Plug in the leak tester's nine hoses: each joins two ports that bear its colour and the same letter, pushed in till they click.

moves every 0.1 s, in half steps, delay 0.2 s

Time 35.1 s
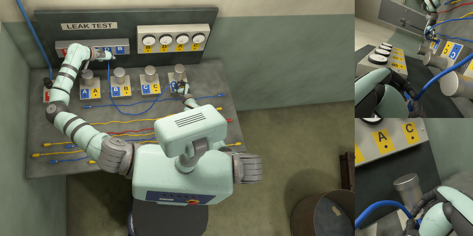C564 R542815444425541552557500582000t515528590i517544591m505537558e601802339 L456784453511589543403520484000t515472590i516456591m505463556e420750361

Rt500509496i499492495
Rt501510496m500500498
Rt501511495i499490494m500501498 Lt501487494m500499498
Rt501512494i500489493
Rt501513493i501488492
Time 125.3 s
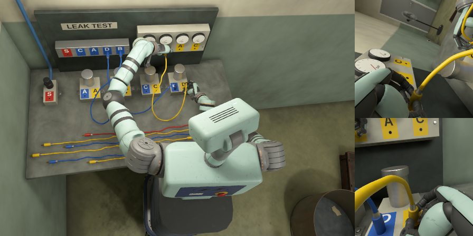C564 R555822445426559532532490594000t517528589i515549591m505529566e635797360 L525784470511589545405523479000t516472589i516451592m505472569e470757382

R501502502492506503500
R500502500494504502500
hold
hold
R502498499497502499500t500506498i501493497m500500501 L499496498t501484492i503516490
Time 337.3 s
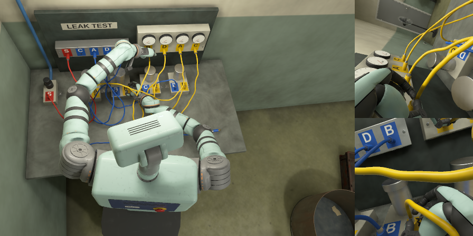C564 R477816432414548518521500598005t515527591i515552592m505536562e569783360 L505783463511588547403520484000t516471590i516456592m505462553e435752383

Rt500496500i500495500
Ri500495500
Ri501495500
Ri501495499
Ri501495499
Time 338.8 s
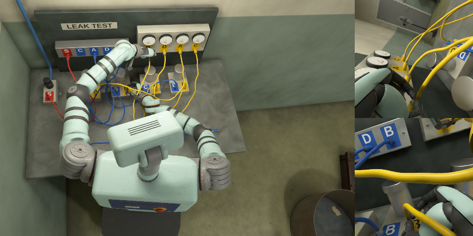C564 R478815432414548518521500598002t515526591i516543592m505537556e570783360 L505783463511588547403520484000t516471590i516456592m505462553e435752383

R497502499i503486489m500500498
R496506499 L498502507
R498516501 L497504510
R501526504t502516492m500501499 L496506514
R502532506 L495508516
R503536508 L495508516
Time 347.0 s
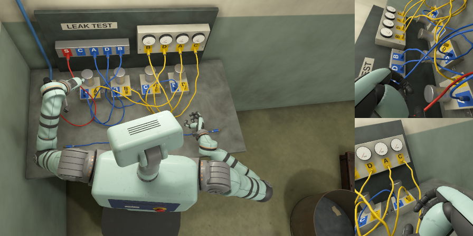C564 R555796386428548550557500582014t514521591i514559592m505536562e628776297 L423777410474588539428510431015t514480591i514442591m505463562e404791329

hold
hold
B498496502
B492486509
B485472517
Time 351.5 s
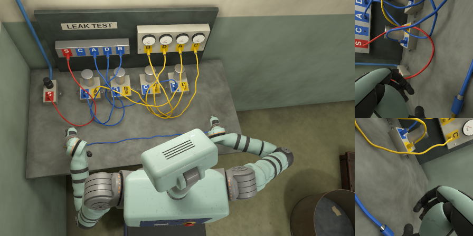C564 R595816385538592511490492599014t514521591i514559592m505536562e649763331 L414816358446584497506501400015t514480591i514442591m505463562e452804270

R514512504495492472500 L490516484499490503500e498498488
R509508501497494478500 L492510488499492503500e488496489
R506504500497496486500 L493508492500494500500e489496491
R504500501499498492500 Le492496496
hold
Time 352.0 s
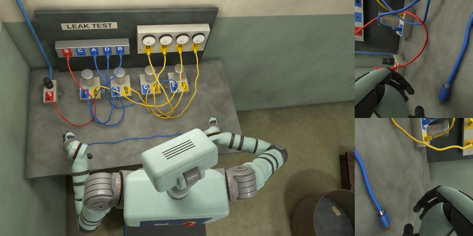C564 R599820387557581511482500598014t514521591i514559592m505536562e646766333 L411820355445583492515500401015t514480591i514442591m505463562e452803268

hold
R503510497501498502500 L504508499
R504524494501496502500 L508522499
R506534494501494502500 L510532499500502500500
R506540494 L510538499
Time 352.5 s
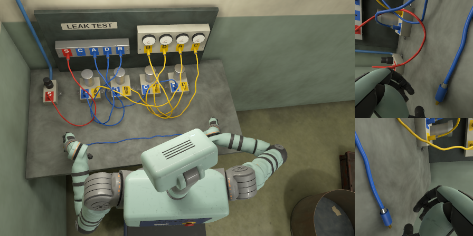C564 R599822387559580512480500598014t514521591i514559592m505536562e646766333 L412822355445583492516500401015t514480591i514442591m505463562e451803267

R505538496498496501500 L506536500
R503532497 L504530501
R501524497 L502524499
R499518498e495504504 L499518498
R499510498 L499508498
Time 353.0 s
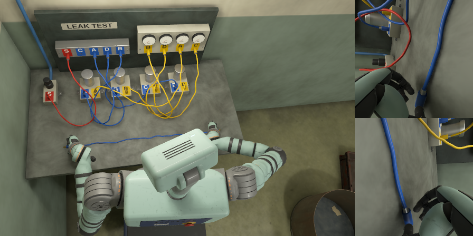C564 R601832386558581513477501597014t514521591i514559592m505536562e646768332 L413832355445583492515500401015t514480591i514442591m505463562e453803265

hold
hold
R500498500t501503500i500497500 Lt500497500i500503500
R500498500502500499500t501505500i500495500 L502500499501502502500t501495500i501505500
hold
Ri501495500 L499498498i500505500
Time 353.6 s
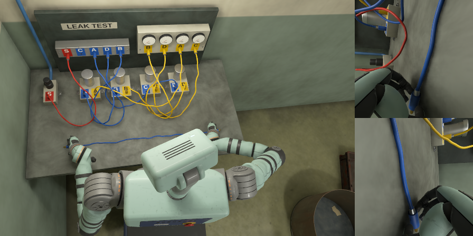C564 R601834386558581513477500597014t514521591i514558591m505536562e645769332 L413834355445583492515500401014t514479591i514443591m505463562e454803264

Ri501495500 Lt500498500i500505500
R500498500t500501500i500495500 Lt500498500i500505500
Rt500502500i500495500 Lt500498500i501505500
Rt500501499i500498499 Lt500496497i501505497
Rt501510495i502491495m500500498 Lt502487493i503512492m500500497
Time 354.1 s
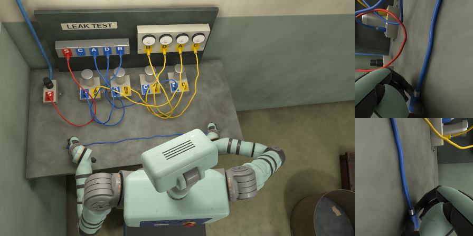C564 R601834386558580514477500597005t514525591i515550592m505536562e645769332 L414834355445583493514500401005t514474591i515450592m505463562e453802264

Rt503517490i504484489m500500497 Lt502482490i503516489
Rt502516491i503485490 Lt502486493i503513492
Rt502515493i503485492m500500497 Lt501490496i502511495m500500497
Rt501510496i502489495 Lt501492497i502509496
Rt501511496i502489494m500500497 Lm500500497
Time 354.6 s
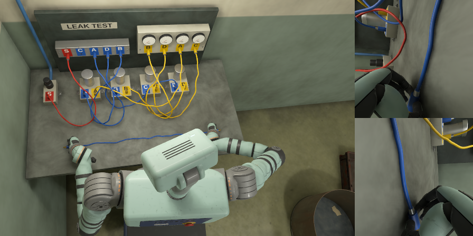C564 R601834386558580514477500597003t515528589i516549591m506536559e645769332 L413834355445583493514500401003t515473589i515451591m505463559e453802264

Rt502512495i503488493 Li502510495m500500497
Rt501509497i502490495m500500497 Lt501489495i501512493
Rt501509496 Lt502487494i501514492m500500498
Ri502490494m500500498 Lm499504504
Rt502513494i503488493m500501498
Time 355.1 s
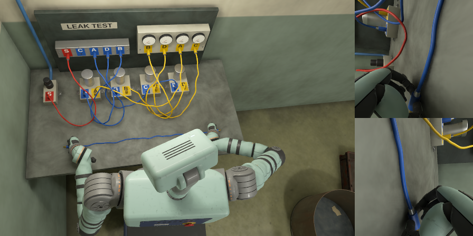C564 R601834386558580514477500597003t514527590i515549591m506537555e645769332 L414834355445583493514500401003t514473590i516451591m505463555e453802264

Ri503487492 Lt502487493m499503505
Li503514491m500503505
Lm500503505
Lm500503505
Rt502515493i503486491
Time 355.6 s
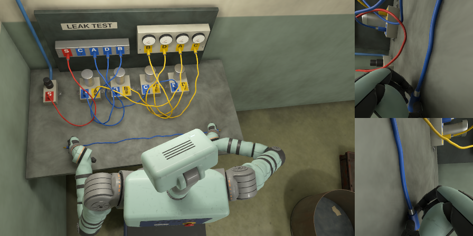C564 R601834386558580514477500597004t515527590i515549591m506537553e645769332 L414834355445583493514500401001t515473590i515451591m504468560e453802264

Rt502517491i504484489
Rt502519489i504482487
Rt503521488i505481486
hold
Rt503520488
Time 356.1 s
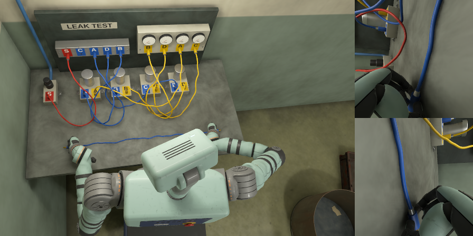C564 R601834386558580514477500597003t514527590i515549591m506538553e645769332 L414834355445583493514500401000t515473590i515451591m505471565e453802264

Rt502517490i504483488
Rt502514492i503484489m499497505
hold
Ri503484490m499497505
Rm500497505
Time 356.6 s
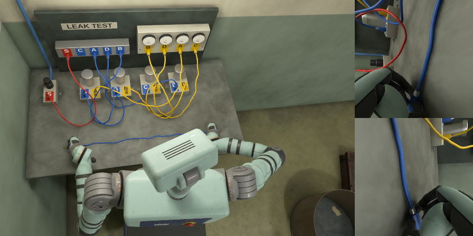C564 R601834386558580514477500597001t514528589i516549591m505536555e645769332 L414834355445583493514500401000t515473590i515451591m505471565e453802264

Rm500497505
Rm500497505
Rm500497505
hold
hold
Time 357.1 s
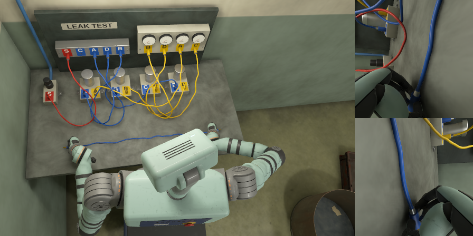C564 R601834386558580514477500597000t514528589i516549591m505531563e645769332 L414834355445583493514500401000t515473590i515451591m505471565e453802264

hold
R499494498 L500480500
R499490498 L500460500
R500488500 L505438503501498497500
R500486500 L515424508504496492500e498508526
R502484499 L532426521509494482500e492508539
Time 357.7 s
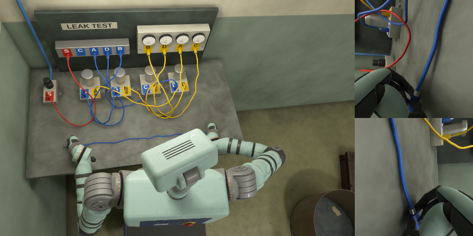C564 R601833386558580514477500597000t514528589i516549591m505529566e645769332 L414829355445583492514500401000t515473590i515451591m505471565e453803265

R502482499 L549436532513492475500e491508549
R499478498 L555446536513490470500e502510554
R497478499 L557454538514490468500e508510554
R498476501 L559458537516490467500e502506550
R497474499 L559460537517490469500e496504546
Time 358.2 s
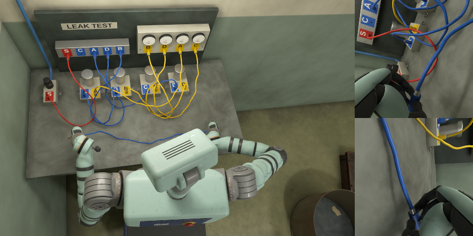C564 R601830386558580514477500597000t514528589i516549591m505529566e646767332 L424813362461592497521506402000t515473590i515451591m505471565e453805275

R496472499 L557460538517490469500e495502546
R494470502 L556460536514490468500e493500547
R491470505 L558460535514490468500e491496543
R487470506 L556462536516490467500e495496540
R485472507 L557466538516490467500e505498539
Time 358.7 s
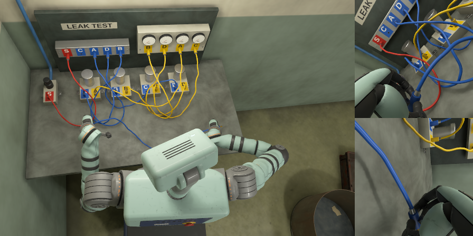C564 R600822387558580514477500597000t514528589i516549591m505529566e647765333 L443802374493599510534512407000t515473590i516451591m505471565e452806291

R484474508 L557470538517490469500e506498536
R480474509 L555472538517490469500e506498530
R478476510 L553478537515490470500e500496525
R479478511 L551484538515490470500e499496522
R477480514 L551488540516492471500e495496516
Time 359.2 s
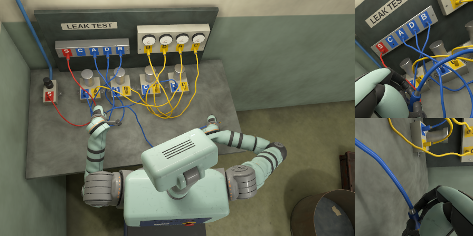C564 R595816390558580514477500597000t514528589i516549591m505529566e644765337 L459794386520595526547514413000t515473590i516451591m505471565e453805300

R475482513 L550494540514492472500e505498515
R475482513 L550498540514490472500e504498513
R477482512 L550502540516490471500e499498511
R477482512 L548504541516492471500e508500510
R479482511 L546508542514492472500e502498512
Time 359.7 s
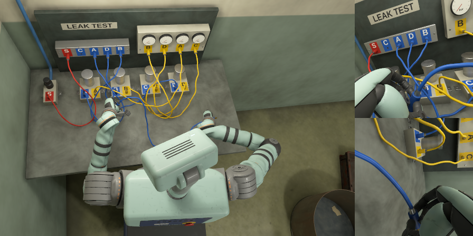C564 R589812393558580514477500597000t514528589i516549591m505529566e640767341 L473792397539584539557511419000t515473590i516451591m505471565e453804304

R480482509 L546510542514492474500e504498513
R482484508 L546512542514492474500e513498513
R482486508 L546512542513492475500e510496516
R484486508 L544518542513492475500e506496519
R485488507 L538528544513492477500e503496520
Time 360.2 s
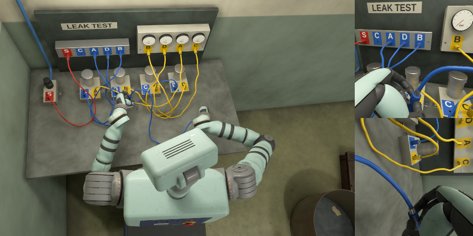C564 R583807397558580514477500597000t514528589i516549591m505529566e634768346 L488795411556564553566504425000t515473590i516451591m505471565e456804309

R487488506 L529542543511494482500e505496520
R489488506 L517550537506496487500e499494517
R491492503 L506554530e489492518
R492492501 L498552524e492492515
R492492501 L496544518e499496511
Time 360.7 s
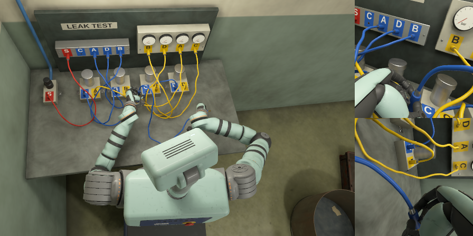C564 R580805399558580514477500597000t514528589i516549591m505529566e631769348 L496804422562549561571499429000t515473590i516451591m505471565e456803313

R494494502 L496532512e503498508
L496518506e502500506
Le501498502
R497496499
hold
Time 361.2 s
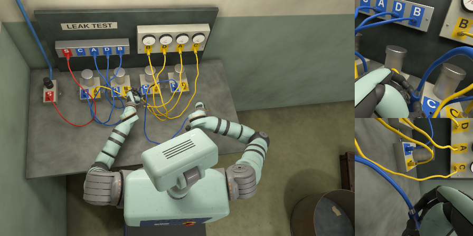C564 R579804400558580514477500597000t514528589i516549591m505529566e629769349 L496814427562549561571499429000t515473590i516451591m505471565e456802316

hold
L497498499501500497500
hold
R497496499
L499498498
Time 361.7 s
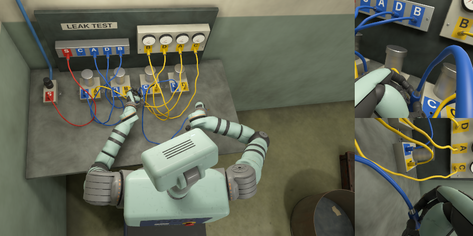C564 R578804400558580514477500597000t514528589i516549591m505529566e629769349 L496814427562548562571499429000t515473590i516451591m505471565e456802316

hold
hold
L510498509499498498500
L520500521e512492528
L529500528499498496500e508484542
L532500533499498496500e509480545
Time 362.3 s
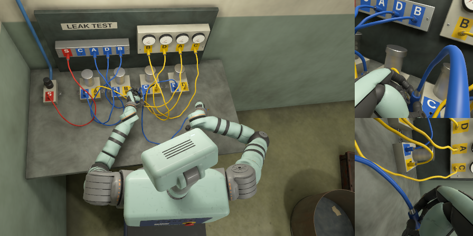C564 R578804400558580514477500597000t514528589i516549591m505529566e629769349 L497815428562548562571499430000t515473590i516451591m505471565e457801317

L529502530499500496500e512480542
L522508522499500496500e515486531
L512510511e512494517
L505512503e508498506
L501512497e505500503
